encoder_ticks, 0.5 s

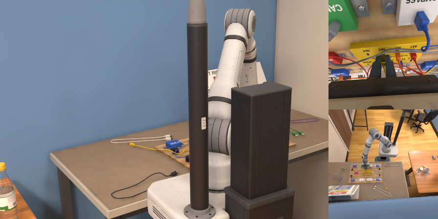R joints 51 34 123 86 28 -135, 455 -326 883, 56 5 -83, -8 100 1, 8. Torso joints 513. Base. Camera -1044 737 1576, 85 -43 -29, -46 -89 -3
2632,2434,3452,3022,2367,508,8,513,0,0,2048

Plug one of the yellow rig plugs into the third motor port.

2627,2437,3445,3014,2363,521,0,514,0,0,2048
